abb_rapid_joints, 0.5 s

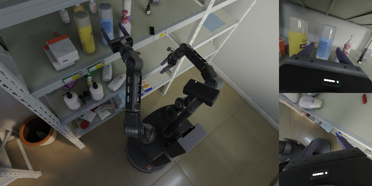R joints 16 -16 6 111 9 75 122, 397 -240 1190, 21 41 -89, 71 -68 -15, 88. L joints -62 -5 -17 70 119 -46 31, 539 140 1667, 99 -13 0, -13 -99 1, 88. Torso joints 594. Camera -88 498 2312, 32 -35 -88, -59 -80 10
T_ROB_R: MoveAbsJ [16.3,-16.5,5.8,110.9,9.0,74.5,121.5], vmax, fine, tool0;
T_ROB_R: g_MoveTo 87.6;
T_ROB_L: MoveAbsJ [-62.0,-4.9,-16.8,69.7,119.5,-45.6,31.5], vmax, fine, tool0;
T_ROB_L: g_MoveTo 87.5;
Set_torso [594.0];

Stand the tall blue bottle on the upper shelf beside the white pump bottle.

T_ROB_R: MoveAbsJ [16.3,-16.5,5.8,111.0,8.9,74.5,121.6], vmax, fine, tool0;
T_ROB_L: MoveAbsJ [-63.9,-11.8,-10.3,75.5,113.2,-52.9,34.7], vmax, fine, tool0;
